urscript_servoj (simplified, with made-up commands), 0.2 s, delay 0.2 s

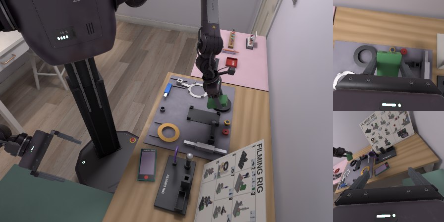R joints 96 88 -148 128 6 6 -101, 380 -163 217, 50 71 -50, 60 -70 -39, 110. L joints -9 99 -37 117 -30 -35 -31, 360 489 137, 34 33 -88, 70 -71 0, 59. Torso joints 863. Base. Camera 807 -78 833, -56 35 -75, 50 86 3
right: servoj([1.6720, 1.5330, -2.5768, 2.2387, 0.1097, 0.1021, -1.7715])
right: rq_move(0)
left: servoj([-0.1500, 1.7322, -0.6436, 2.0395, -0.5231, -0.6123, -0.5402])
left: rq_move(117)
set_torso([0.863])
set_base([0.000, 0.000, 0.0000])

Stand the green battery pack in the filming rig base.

right: servoj([1.6718, 1.5333, -2.5771, 2.2379, 0.1102, 0.1032, -1.7717])
left: servoj([-0.0123, 1.3027, -0.5704, 2.1154, -0.6344, -1.2102, -0.7306])
left: rq_move(149)
